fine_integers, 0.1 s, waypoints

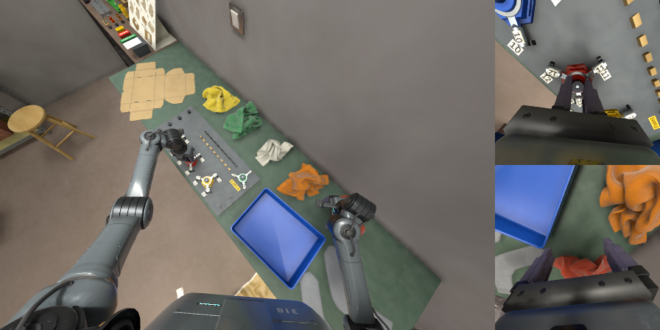R 299 -330 144, 0 0 -100, 100 0 0, 94. L 547 340 55, 0 0 -100, -4 -100 0, 23. Base. Camera 216 4 869, 36 2 -93, 7 -100 0
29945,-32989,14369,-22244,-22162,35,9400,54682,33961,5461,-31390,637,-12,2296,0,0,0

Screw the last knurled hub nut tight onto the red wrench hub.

29995,-33037,14310,-22197,-22232,27,9400,54659,33940,5508,-31380,988,-55,3057,-38,-3,0
